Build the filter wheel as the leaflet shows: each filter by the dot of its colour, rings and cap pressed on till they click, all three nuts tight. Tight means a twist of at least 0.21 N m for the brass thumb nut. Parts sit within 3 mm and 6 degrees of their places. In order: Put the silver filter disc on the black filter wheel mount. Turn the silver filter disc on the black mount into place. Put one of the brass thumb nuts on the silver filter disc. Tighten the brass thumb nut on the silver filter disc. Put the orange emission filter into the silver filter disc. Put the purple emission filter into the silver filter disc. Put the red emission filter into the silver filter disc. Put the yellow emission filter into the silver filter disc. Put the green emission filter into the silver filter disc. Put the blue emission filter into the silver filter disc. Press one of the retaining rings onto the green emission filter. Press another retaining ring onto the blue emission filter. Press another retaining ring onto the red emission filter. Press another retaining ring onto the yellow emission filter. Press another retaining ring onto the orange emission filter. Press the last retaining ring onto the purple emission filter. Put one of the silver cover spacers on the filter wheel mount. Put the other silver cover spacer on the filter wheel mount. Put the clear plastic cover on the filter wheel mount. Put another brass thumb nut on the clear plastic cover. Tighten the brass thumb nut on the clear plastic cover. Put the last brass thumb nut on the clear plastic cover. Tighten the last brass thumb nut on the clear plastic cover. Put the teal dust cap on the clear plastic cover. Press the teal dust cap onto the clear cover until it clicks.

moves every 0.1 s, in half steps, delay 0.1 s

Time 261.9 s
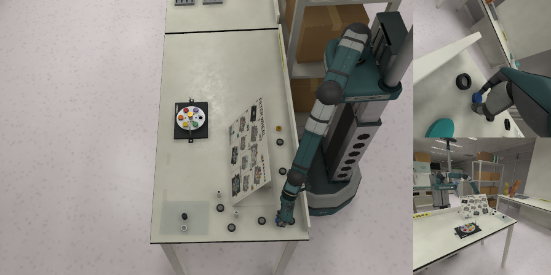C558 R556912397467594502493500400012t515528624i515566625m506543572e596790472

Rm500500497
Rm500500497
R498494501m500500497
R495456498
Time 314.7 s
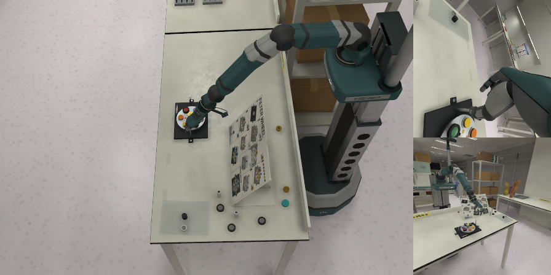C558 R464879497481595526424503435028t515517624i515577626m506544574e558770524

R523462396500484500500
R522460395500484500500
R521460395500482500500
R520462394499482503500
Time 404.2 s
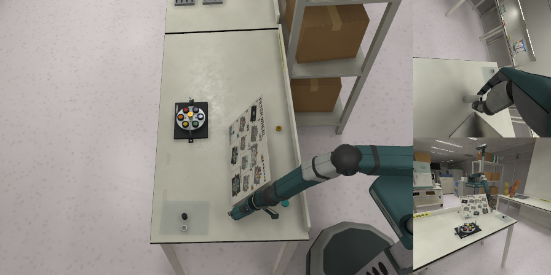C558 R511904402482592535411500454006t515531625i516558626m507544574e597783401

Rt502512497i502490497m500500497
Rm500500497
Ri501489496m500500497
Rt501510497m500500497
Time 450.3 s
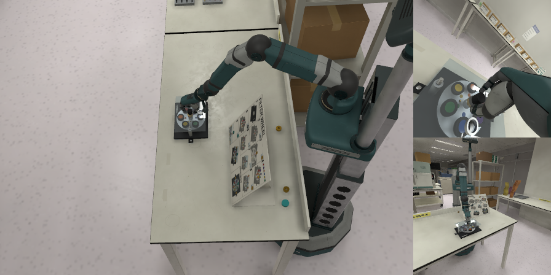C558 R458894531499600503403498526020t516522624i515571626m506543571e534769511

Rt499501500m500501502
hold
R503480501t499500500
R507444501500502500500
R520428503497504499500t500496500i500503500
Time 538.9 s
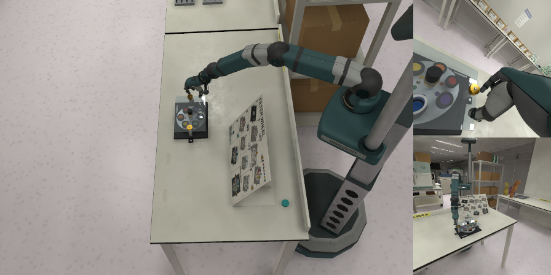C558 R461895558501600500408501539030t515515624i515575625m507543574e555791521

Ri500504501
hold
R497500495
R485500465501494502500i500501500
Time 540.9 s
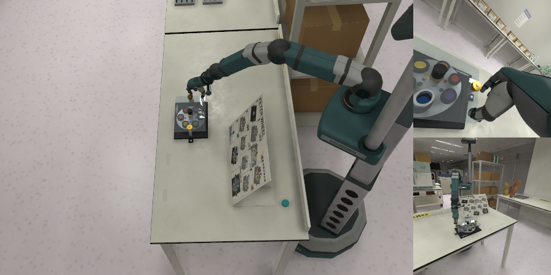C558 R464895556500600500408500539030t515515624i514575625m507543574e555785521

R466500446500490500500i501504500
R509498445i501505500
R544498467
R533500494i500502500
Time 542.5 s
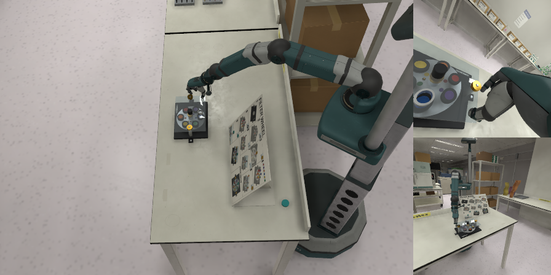C558 R464894557500600500408500539030t515515624i514576625m507543574e555785521

R484502509i501503500
hold
Ri500503501
R499498498503498501500t500501500i500500501
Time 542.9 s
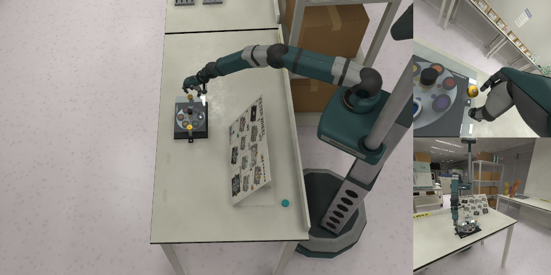C558 R461895558501600500408500539031t515515624i515578625m507543574e555791521

R493500490511482499500t500506500i500494500
R490500481522466495500t500505500i500495500
R488500477528458494500t500505500i500495500
R489500479529458495500t500501500i500498500
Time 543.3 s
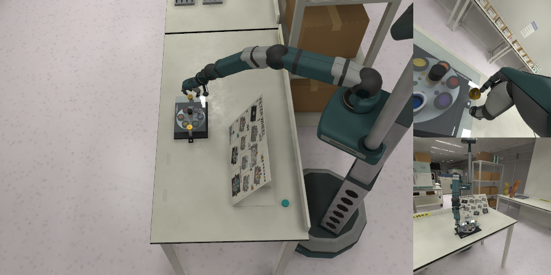C558 R459895556502599511403499524025t515519624i515574625m507543574e554792520

R493502483530460497500t500508499i501491499m500500499
R499502489532460501500t500503499i500496499m499500500
R502502492535460502500t501509498i501490498m500500498
R503502494533464502500t500502501i500497501m500500501
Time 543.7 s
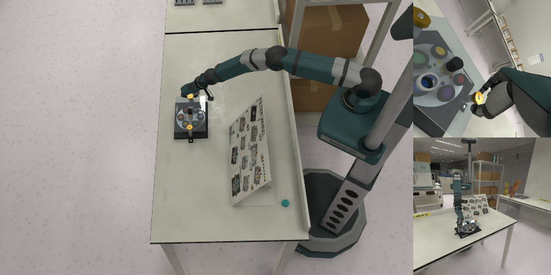C558 R458895554497594534400499494017t515524624i516568625m506543573e553790518

R503502496521478500500i499498501
Rt499500501i499504500
Rt500504500i500504500
Rt500505500i500503500
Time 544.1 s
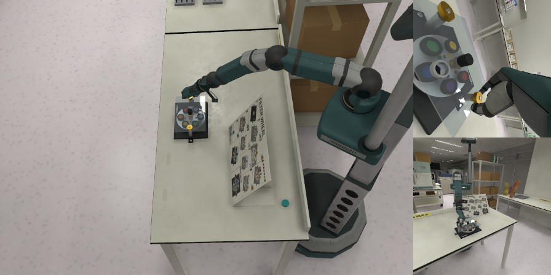C558 R458895554492589545402501480014t515526624i515568625m507543574e553789517

Rt500505500
Rt500502499i500497499
Rt500509497i501489497m500500498
Rt501516495i502483496m500500497
Rt501518494i502483495m500500497
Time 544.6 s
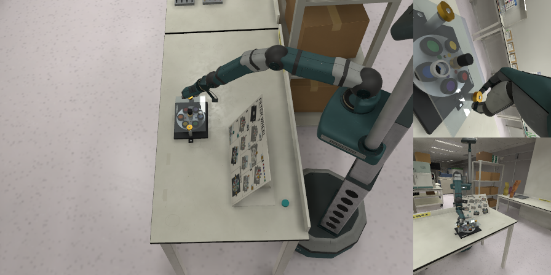C558 R458895554492589545402501480010t515530624i516566624m507543573e553789517

R500498500498502501500t501518494m500500497
R498498501489510501500t502519494m500500497
R499498503480520502500i503484495m500500497
R497498504476526502500m500500497
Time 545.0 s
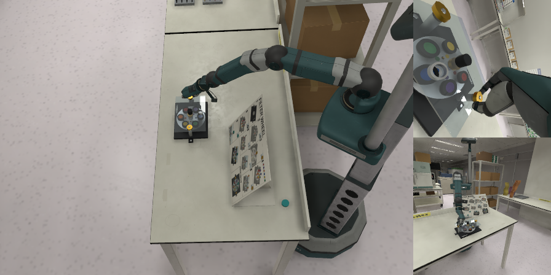C558 R458895554493591541401499485009t515530624i515565624m507543569e553789517

R498498505476528502500m500500497
R498498505477528503500
R500498504477528503500m500500497
R500498504478528505500
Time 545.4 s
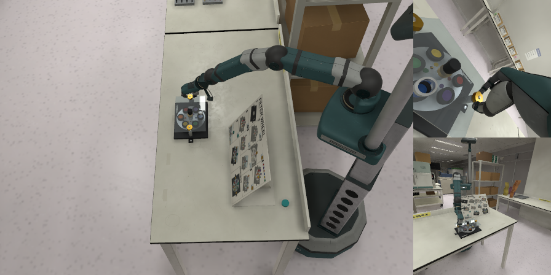C558 R458895554498597523400496508009t514530624i517565625m507543566e553790518

R500500504478528505500
R500500504478528505500t505519494m500501498
R500500504479528507500
R500500504479528507500
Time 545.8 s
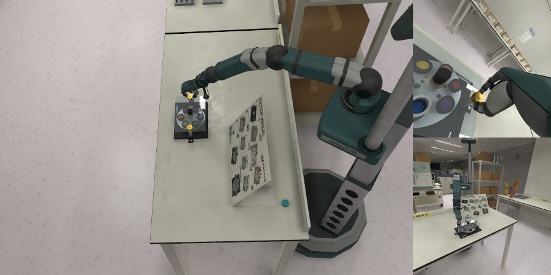C558 R458895554498600510404495527009t513530624i517565625m507544564e554791519

R500500504480528509500
R500500504480528509500
R501500506480528509500
R501500506479528511500
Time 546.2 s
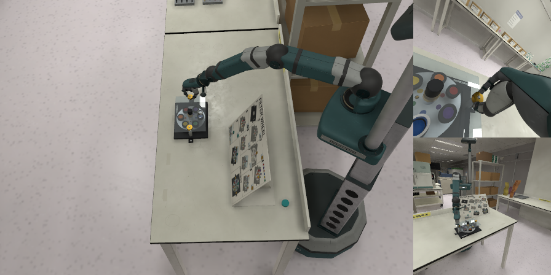C558 R458895554492600496412495546010t514530624i517565625m507544563e554791520

R502500504480528513500
R502500504480528513500
R503502505480528513500t507519494m500501500
R503502505480528513500
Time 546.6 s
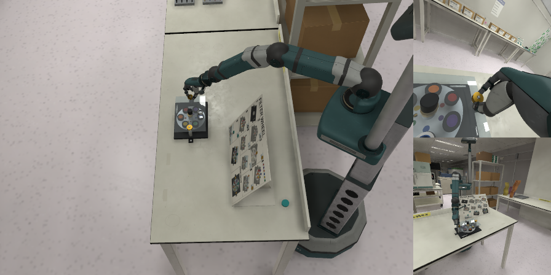C558 R458895554482597484423496564010t513530624i517565625m507544563e555789521

R502502504481528515500
R502502504481526515500
R502504504483524514500
R502502504487516509500
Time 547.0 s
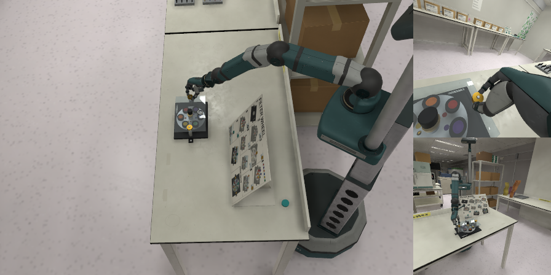C558 R459895554468592476437499578010t514530624i517565625m507545563e555788521

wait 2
Rt506515496i500489497
Rt502505499i500496499
Rt500499500i500501500
Rt500497500i501503500
Rt501496500i501504500
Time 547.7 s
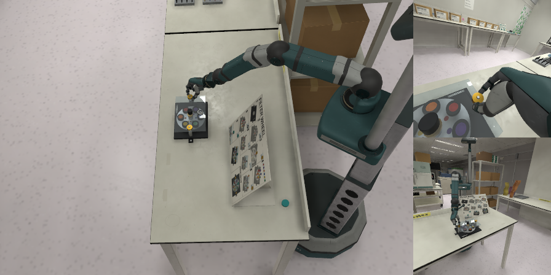C558 R458895554464590474441500581013t513528624i517566625m507545563e555788521

hold
Ri499500500
Rt500498500i500499500
R500502500502498499500
R497500499513484491500
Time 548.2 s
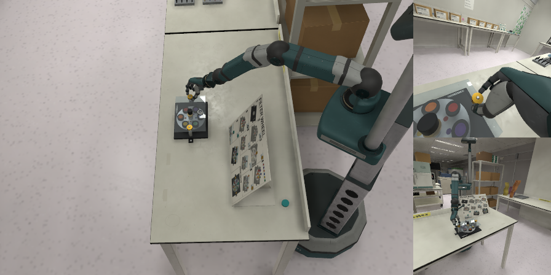C558 R458895555464590474441500581017t514525624i517569625m507545563e555788522

R496498497524468482500
R494498497531458478500
R494500497531456478500t498499500
R495500496531456481500
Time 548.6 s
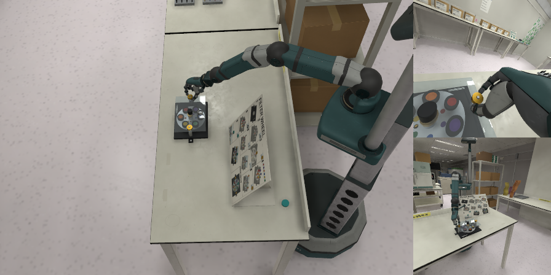C558 R458895555478596482427496568017t515525624i517568625m507545563e555789521

R497500495532456483500
R497500495531456486500
R497500495532456487500
R497500495534456491500t499500500
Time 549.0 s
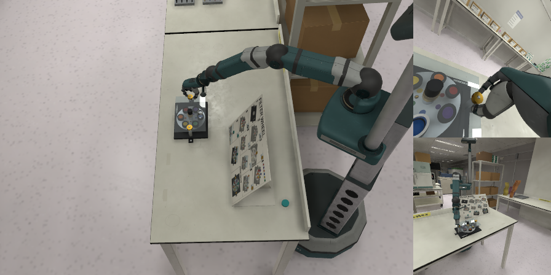C558 R458895554496600503407495536018t513524624i517568625m507545563e554791519

R499500494535456493500
R501502493535456493500
R501502493536456494500
R501502493537458496500t501498500i499501500m500499503
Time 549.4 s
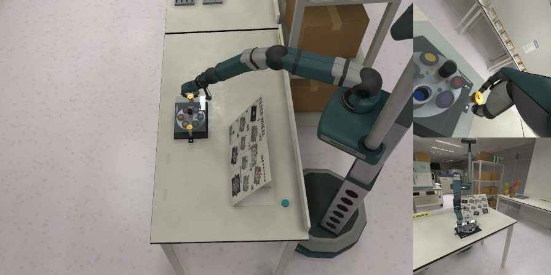C558 R458895554498596527400496504018t513524624i517568625m507545563e553790518

R501502493535460497500t502504500i498498500m499498511
R501500497521476497500
R502500499509492500500
Rt501504500i499497500
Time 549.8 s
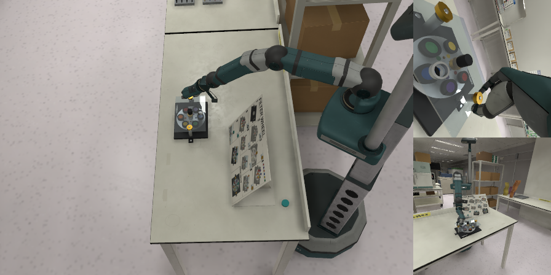C558 R458895554492589544402500481014t514526624i516568625m506543571e553789517

R500498500500500500500
Rt501502500i500498500
Rt501509498i501491498m500500498
Rt502516495i503484495m500500497
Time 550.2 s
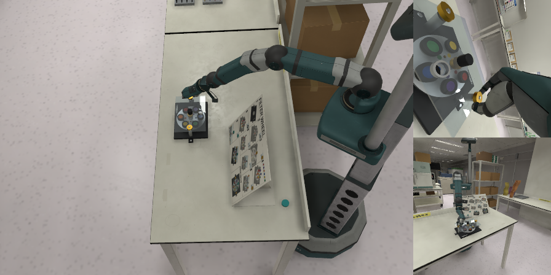C558 R458895554491589545402500480011t515529624i515566625m506543573e553789517

R500500500498502501500t502518494i503483494
R498500501489510501500t502519494i503482494m500500497
R499498503480520502500m500500497
R499498503476526502500m500500497
R498498505476526502500m500500497
